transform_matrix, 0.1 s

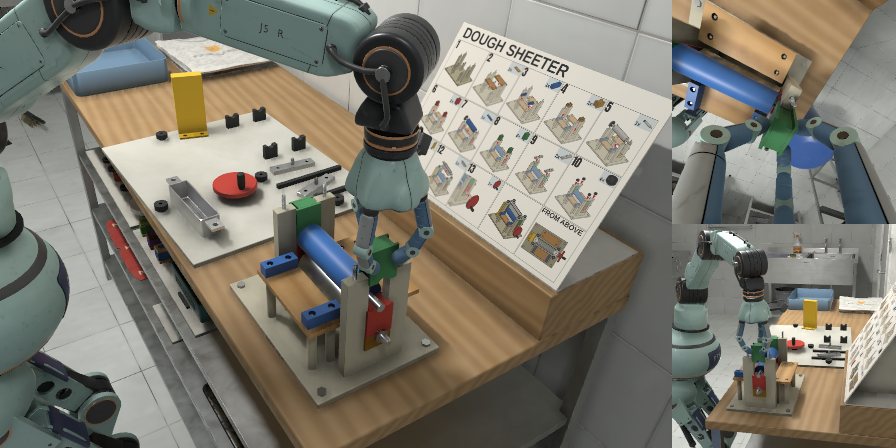R 395 -504 208, 3 3 -100, -6 -100 -3, 30, tips 0 -27 147, 17 10 146, -19 11 146. Base. Camera 13 -978 660, 46 69 -56, 84 -54 2
matrix: 0.998 -0.058 0.025 0.395 -0.059 -0.998 0.028 -0.504 0.024 -0.030 -0.999 0.208; gripper: 0.030; thumb: 0.000 -0.027 0.147; index: 0.017 0.010 0.146; middle: -0.019 0.011 0.146
base: 0.000 0.000 0.000

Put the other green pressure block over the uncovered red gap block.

matrix: 0.998 -0.058 0.025 0.395 -0.059 -0.998 0.029 -0.504 0.024 -0.030 -0.999 0.194; gripper: 0.015; thumb: 0.000 -0.018 0.144; index: 0.017 0.005 0.145; middle: -0.014 0.003 0.143
